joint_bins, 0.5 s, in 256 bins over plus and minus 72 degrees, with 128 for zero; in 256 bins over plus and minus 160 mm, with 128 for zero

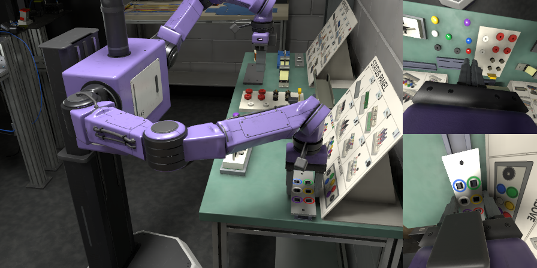R joints 93 27 89 67 -52 -111 -21, 615 -160 23, 0 0 -100, 99 13 0, 57. L joints 158 54 42 113 -19 -109 82, 421 259 183, 0 0 -100, -7 100 0, 5. Torso joints 657. Camera 662 -1039 672, -29 82 -49, 95 31 -4

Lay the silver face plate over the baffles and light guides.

132 128 127 133 133 125 135 124 128 128 128 128 128 128 128 21 128
